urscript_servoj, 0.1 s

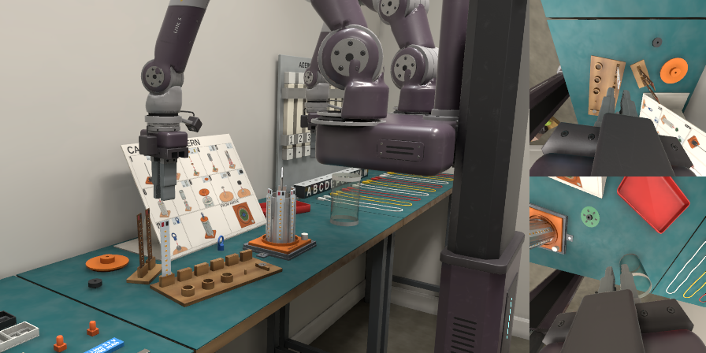R joints 18 22 31 103 0 25 -48, 388 -296 217, -1 1 -100, 50 -87 -1, 14. L joints 22 24 33 101 0 22 58, 387 318 201, 0 0 -100, 98 -17 0, 14. Torso joints 816. Base. Camera -304 979 407, 56 -81 -18, -82 -57 2
servoj([0.3189, 0.3769, 0.5467, 1.8021, 0.0062, 0.4279, -0.8435]) # right
rq_move(216) # right
servoj([0.3779, 0.4187, 0.5693, 1.7715, -0.0023, 0.3762, 1.0192]) # left
rq_move(216) # left
set_torso([0.816])
set_base([0.000, 0.000, 0.0000])

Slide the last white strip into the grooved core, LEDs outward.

servoj([0.3186, 0.3780, 0.5462, 1.8008, 0.0060, 0.4288, -0.8430]) # right
servoj([0.3745, 0.4727, 0.5938, 1.7449, -0.0028, 0.3269, 1.0192]) # left
rq_move(194) # left
set_base([0.000, 0.000, -0.0002])
